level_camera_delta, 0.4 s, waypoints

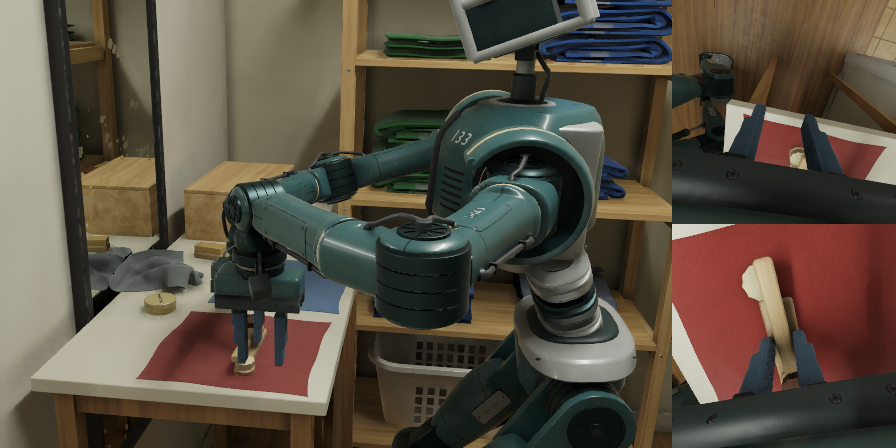R -132 508 1017, -2 100 -7, -99 -1 10, 21. L -91 450 842, 0 100 0, -99 0 12, 39. Base. Camera 542, 1 30 95, 100 -2 0

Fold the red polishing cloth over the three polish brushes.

R500494500500500500509 L501500501500500500500
